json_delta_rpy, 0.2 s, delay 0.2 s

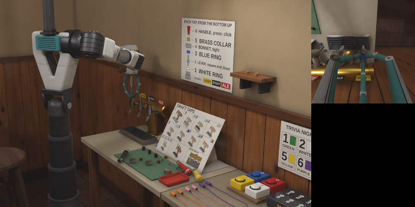R 707 -28 246, 0 0 -100, 88 47 0, 16, tips 0 -14 200, 13 7 200, -13 8 200. Base. Camera -1595 -1310 882, 87 42 -25, 43 -90 0

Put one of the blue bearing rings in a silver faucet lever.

{"arm": {"grip": 0.13, "thumb": {"thumb_x": 0.0, "thumb_y": -2.4, "thumb_z": 0.2}, "index": {"index_x": 3.2, "index_y": 1.7, "index_z": -0.3}, "middle": {"middle_x": -3.2, "middle_y": 2.1, "middle_z": -0.4}}}
